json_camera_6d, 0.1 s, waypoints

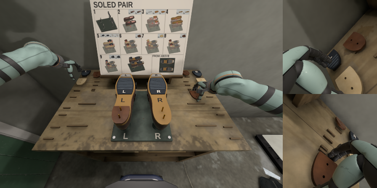R 311 1 534, 1 64 77, 14 -76 64, 67, tips 13 -1 104, 18 79 105, 3 80 105. L -385 -117 563, 0 64 77, -1 77 -64, 68, tips 12 2 104, 18 -79 105, 3 -80 105. Base. Head 0 33. Camera 420, 0 -65 -76
{"right": {"position": [0.311, 0.001, 0.534], "rotation": [-0.991, -0.102, 0.092, 0.137, -0.760, 0.636], "gripper": 0.067, "thumb": [0.013, -0.001, 0.104], "index": [0.018, 0.079, 0.105], "middle": [0.003, 0.080, 0.105]}, "left": {"position": [-0.385, -0.117, 0.563], "rotation": [1.000, 0.010, -0.010, -0.014, 0.766, -0.642], "gripper": 0.068, "thumb": [0.012, 0.002, 0.104], "index": [0.018, -0.079, 0.105], "middle": [0.003, -0.080, 0.105]}, "base": [0.000, 0.000, 0.000], "head": [0.002, 0.569]}

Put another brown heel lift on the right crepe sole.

{"right": {"position": [0.311, 0.003, 0.536], "rotation": [-0.991, -0.103, 0.090, 0.136, -0.753, 0.644], "gripper": 0.045, "thumb": [0.013, 0.008, 0.104], "index": [0.018, 0.073, 0.105], "middle": [0.003, 0.074, 0.106]}, "left": {"position": [-0.384, -0.118, 0.563], "rotation": [1.000, 0.002, -0.003, -0.004, 0.765, -0.644], "gripper": 0.070, "thumb": [0.012, 0.002, 0.104], "index": [0.018, -0.080, 0.105], "middle": [0.003, -0.079, 0.105]}, "base": [0.000, 0.000, 0.000], "head": [-0.001, 0.566]}
